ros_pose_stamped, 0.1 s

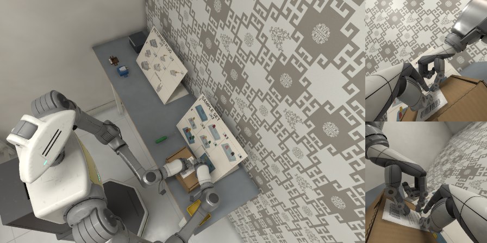R 581 -106 103, 20 65 -73, 22 70 68, 3, tips 16 37 134, 17 66 136, 6 47 80, -11 44 72. L 536 -103 100, 67 -1 -74, -74 0 -67, 2, tips 17 -40 133, 17 -68 136, 7 -47 80, -11 -44 71. Base. Camera 217 -390 1386, 29 37 -88, 87 -49 8
right_pose: {position: {x: 0.5805, y: -0.1059, z: 0.1031}, orientation: {x: 0.140, y: 0.920, z: 0.361, w: 0.054}}
right_gripper: {position: 0.0031}
right_thumb: {thumb_x: 0.0164, thumb_y: 0.0374, thumb_z: 0.1336}
right_index: {index_x: 0.0169, index_y: 0.0660, index_z: 0.1359}
right_middle: {middle_x: 0.0065, middle_y: 0.0473, middle_z: 0.0803}
right_ring: {ring_x: -0.0108, ring_y: 0.0438, ring_z: 0.0718}
left_pose: {position: {x: 0.5360, y: -0.1026, z: 0.1002}, orientation: {x: -0.657, y: 0.663, z: -0.256, w: 0.252}}
left_gripper: {position: 0.0015}
left_thumb: {thumb_x: 0.0169, thumb_y: -0.0396, thumb_z: 0.1328}
left_index: {index_x: 0.0168, index_y: -0.0679, index_z: 0.1358}
left_middle: {middle_x: 0.0069, middle_y: -0.0469, middle_z: 0.0802}
left_ring: {ring_x: -0.0109, ring_y: -0.0437, ring_z: 0.0712}
base: {forward: 0.0000, left: 0.0000, turn_left: 0.000}

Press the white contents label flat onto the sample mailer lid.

right_pose: {position: {x: 0.5809, y: -0.1058, z: 0.0939}, orientation: {x: 0.141, y: 0.921, z: 0.359, w: 0.054}}
right_gripper: {position: 0.0351}
right_thumb: {thumb_x: 0.0115, thumb_y: 0.0059, thumb_z: 0.1358}
right_index: {index_x: 0.0169, index_y: 0.0659, index_z: 0.1359}
right_middle: {middle_x: 0.0064, middle_y: 0.0472, middle_z: 0.0807}
right_ring: {ring_x: -0.0108, ring_y: 0.0438, ring_z: 0.0719}
left_pose: {position: {x: 0.5243, y: -0.1044, z: 0.0973}, orientation: {x: -0.658, y: 0.663, z: -0.255, w: 0.252}}
left_gripper: {position: 0.0116}
left_thumb: {thumb_x: 0.0149, thumb_y: -0.0291, thumb_z: 0.1348}
left_index: {index_x: 0.0164, index_y: -0.0685, index_z: 0.1353}
left_middle: {middle_x: 0.0069, middle_y: -0.0469, middle_z: 0.0804}
left_ring: {ring_x: -0.0109, ring_y: -0.0431, ring_z: 0.0705}
base: {forward: 0.0000, left: -0.0001, turn_left: 0.000}
